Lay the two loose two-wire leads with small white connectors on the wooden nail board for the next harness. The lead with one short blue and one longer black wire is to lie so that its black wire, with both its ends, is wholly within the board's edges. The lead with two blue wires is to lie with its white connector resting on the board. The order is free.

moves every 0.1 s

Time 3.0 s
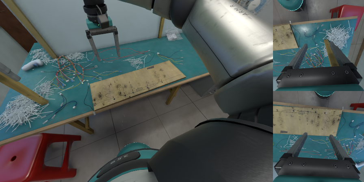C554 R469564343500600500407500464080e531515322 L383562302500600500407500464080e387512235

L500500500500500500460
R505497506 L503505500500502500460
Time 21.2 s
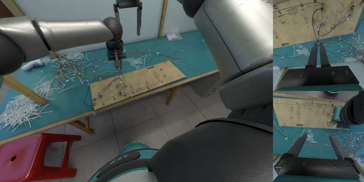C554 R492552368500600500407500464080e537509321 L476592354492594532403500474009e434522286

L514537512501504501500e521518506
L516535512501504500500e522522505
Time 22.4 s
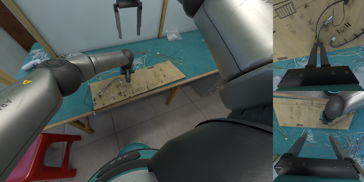C554 R492552368500600500407500464080e537509321 L485619362493594533402500480009e453541288

L500500500500500500515
hold
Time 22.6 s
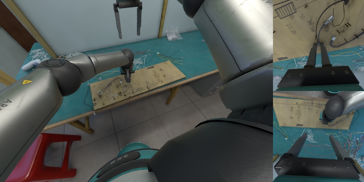C554 R492552368500600500407500464080e537509321 L485619362493594533402500480017e453541288

hold
hold
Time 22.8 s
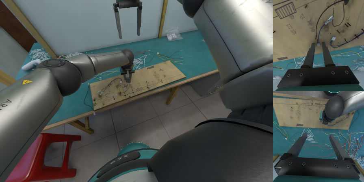C554 R492552368500600500407500464080e537509321 L485619362493594533402500480024e453541288

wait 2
L500499500
L500491500
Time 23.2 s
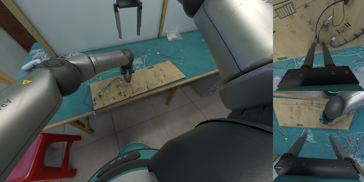C554 R492552368500600500407500464080e537509321 L485619362493594533402500480024e453541288

L500481500500500500540
L499472498500500500540
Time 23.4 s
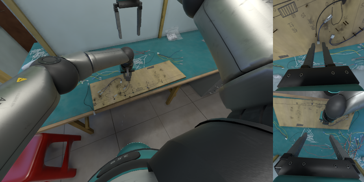C554 R492552368500600500407500464080e537509321 L485617362493594533402500480024e451539289

L499467494500500500540
L498464487500500500540e480472501
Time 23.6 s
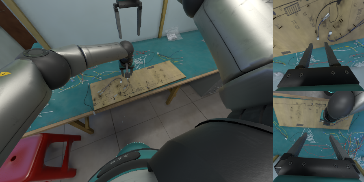C554 R492552368500600500407500464080e537509321 L484608360493594534402500480046e448534289

L496463481500500500534
L495464480
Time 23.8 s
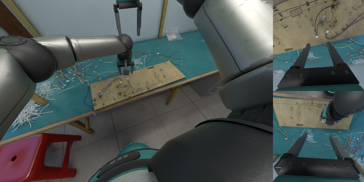C554 R492552368500600500407500464080e537509321 L483600356493594534402500480064e442528289

L496469481
L498476485
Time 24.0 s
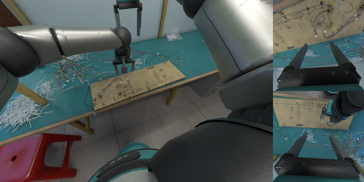C554 R492552368500600500407500464080e537509321 L483593352493594534402500480080e437524288

L498484490
L499492495
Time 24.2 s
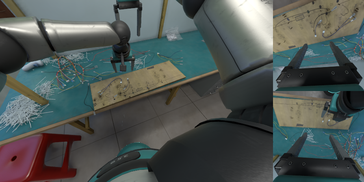C554 R492552368500600500407500464080e537509321 L482589350493594534402500480080e435521287

hold
hold
